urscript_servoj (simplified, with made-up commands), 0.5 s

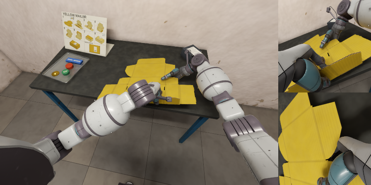R joints 54 18 -36 58 79 -86 62, 732 -33 853, -50 84 -22, 41 0 -91, 37, tips 21 29 153, 30 87 155, 6 86 154. L joints 28 25 -44 129 8 -89 60, 510 -7 920, 0 -23 -97, -100 -4 1, 0, tips 24 -48 153, 37 -64 154, 7 -66 154. Torso joints 549. Base. Head 11 54. Camera 125 14 1519, 57 12 -81, 20 -98 0
right: servoj([0.9368, 0.3183, -0.6198, 1.0067, 1.3748, -1.4967, 1.0815])
right: rq_move(176)
right: set_thumb([0.021, 0.029, 0.153])
right: set_index([0.030, 0.087, 0.155])
right: set_middle([0.006, 0.086, 0.154])
left: servoj([0.4864, 0.4441, -0.7622, 2.2493, 0.1423, -1.5597, 1.0424])
left: rq_move(255)
left: set_thumb([0.024, -0.048, 0.153])
left: set_index([0.037, -0.064, 0.154])
left: set_middle([0.007, -0.066, 0.154])
set_torso([0.549])
set_base([0.000, 0.000, 0.0000])
set_head([0.1995, 0.9502])

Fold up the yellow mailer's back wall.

right: servoj([0.9471, 0.3108, -0.6207, 0.9890, 1.3737, -1.4977, 1.0749])
right: rq_move(206)
right: set_thumb([0.022, 0.034, 0.153])
right: set_index([0.030, 0.077, 0.155])
right: set_middle([0.006, 0.076, 0.154])
left: servoj([0.4859, 0.4443, -0.7610, 2.2498, 0.1457, -1.5587, 1.0418])
left: set_thumb([0.026, -0.081, 0.138])
left: set_index([0.029, -0.046, 0.144])
left: set_middle([0.007, -0.054, 0.147])
